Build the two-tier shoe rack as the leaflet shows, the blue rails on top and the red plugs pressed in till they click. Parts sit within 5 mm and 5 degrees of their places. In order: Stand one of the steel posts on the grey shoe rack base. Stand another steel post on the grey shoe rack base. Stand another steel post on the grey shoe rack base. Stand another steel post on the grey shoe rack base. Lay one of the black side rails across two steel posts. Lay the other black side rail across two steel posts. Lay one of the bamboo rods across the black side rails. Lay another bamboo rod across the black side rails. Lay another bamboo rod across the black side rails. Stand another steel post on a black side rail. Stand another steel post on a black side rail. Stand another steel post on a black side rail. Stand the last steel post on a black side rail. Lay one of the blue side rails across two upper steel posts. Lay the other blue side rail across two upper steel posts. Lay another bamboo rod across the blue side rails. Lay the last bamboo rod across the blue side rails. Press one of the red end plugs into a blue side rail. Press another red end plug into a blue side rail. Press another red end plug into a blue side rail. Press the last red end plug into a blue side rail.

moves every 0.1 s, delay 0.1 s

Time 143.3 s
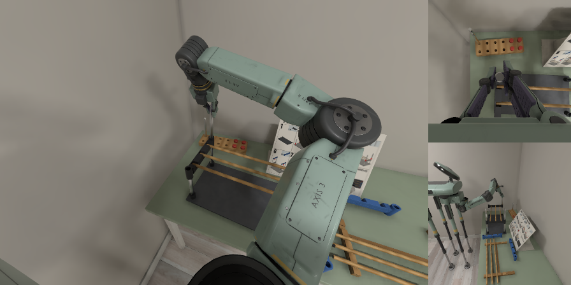C540 R499569387519587547593500463014e559540308

R500509499e502507502
hold
hold
R500501501
R500501501500500500522
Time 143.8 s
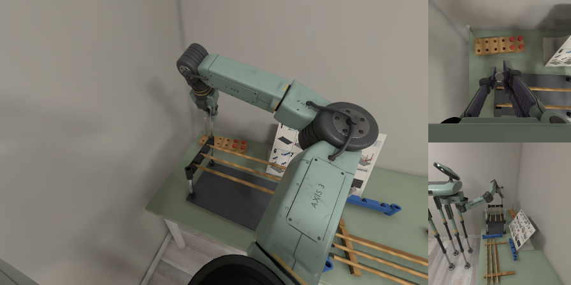C540 R499573386519587547593500463014e560542308

hold
hold
hold
hold
hold
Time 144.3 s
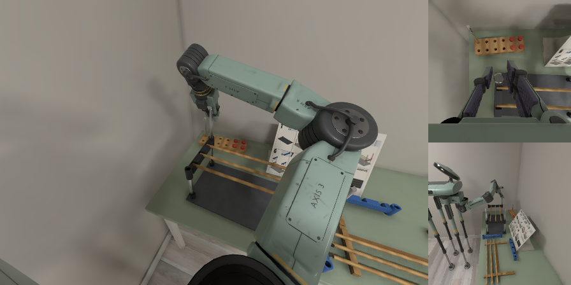C540 R499573386519587546593500463033e560542308

R500498500
R500489500
R500477500500499500500
R499465502499497500500
R498460506498494501500
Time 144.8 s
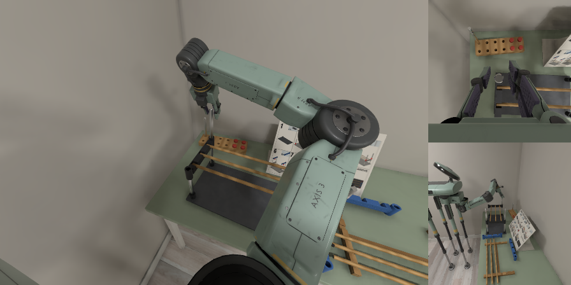C540 R499568387518587547593500463036e559540308

R496477522496489501500
R495499537495484501500
R493520544494482501500
R491530542494482501500
R485536537494482501500
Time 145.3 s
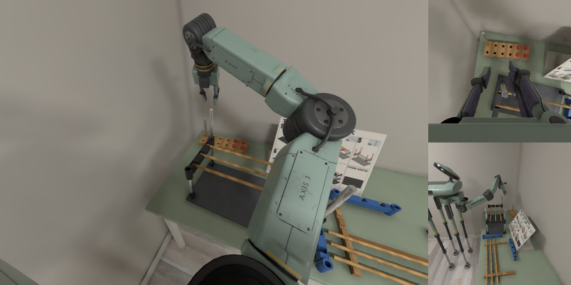C540 R496561399507590542599500484036e551540314

R479538532494482500500
R473539527495482499500
R469537522495482499500
R465538518494482499500
R462537515494482499500
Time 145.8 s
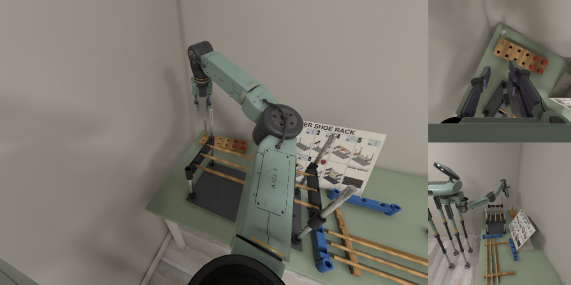C540 R487578414496594533599500513036e538551326

R462534511495483498500
R464531508496484498500
R472524505497487498500
R480517503498491499500
R490509502499496499500
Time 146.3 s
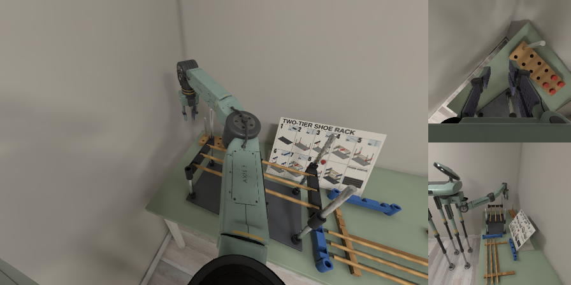C540 R468596420490598519590500544036e518559333

hold
R499500500
hold
B501500500
B508497500
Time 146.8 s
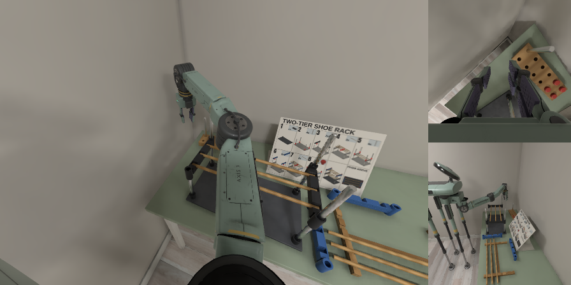C540 R465598421490598518588500547036e514560334

B522492500
B537486500
B549482499
B552480499
B550481500
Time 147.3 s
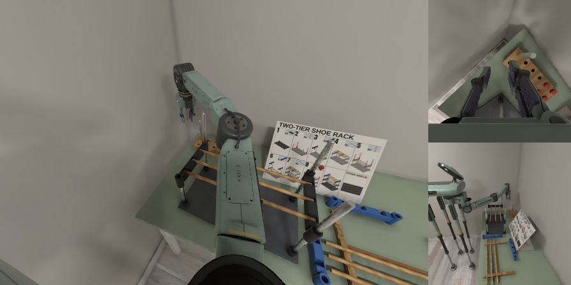C540 R465598421491598518588500547036e515560334

B543484500
B530489500
B515494500
hold
hold
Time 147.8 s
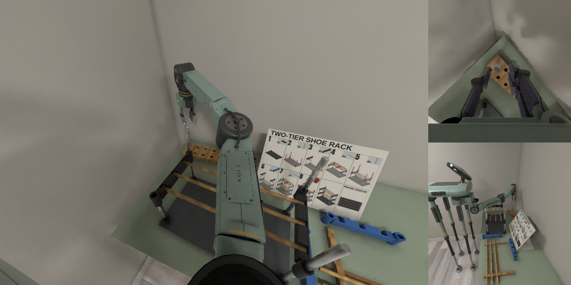C540 R465598421490598518588500547036e514560333

hold
hold
hold
hold
hold
R500501500
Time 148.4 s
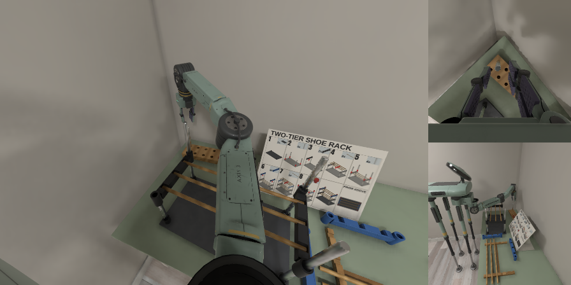C540 R465598421490598518588500547036e515560334

R500503500
R500505500
R500506500
R500506500
R500505500
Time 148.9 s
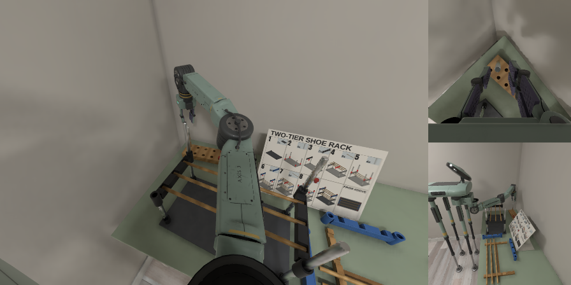C540 R465600421490598518588500547036e515561334

hold
hold
hold
R498513499
R497526499500499500500
